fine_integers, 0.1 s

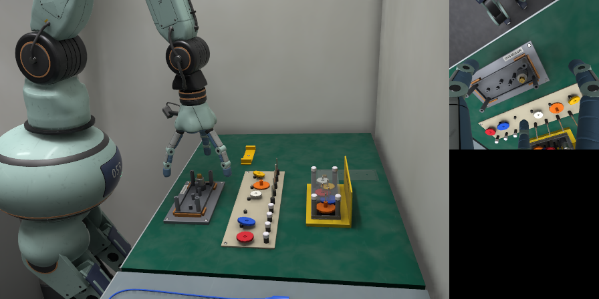R 310 -93 77, 0 0 -100, 92 38 0, 142, tips 0 -80 147, 69 40 147, -69 40 147. Base. Camera 426 -980 475, -6 92 -38, 100 3 -8
30966,-9298,7691,17466,26090,-65,14210,0,-8037,14693,6908,3985,14712,-6899,3968,14691,0,0,0

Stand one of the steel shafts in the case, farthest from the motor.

32884,-9400,8742,16764,26559,-59,12244,0,-6916,14677,5947,3427,14669,-5886,3410,14650,-11,-9,0
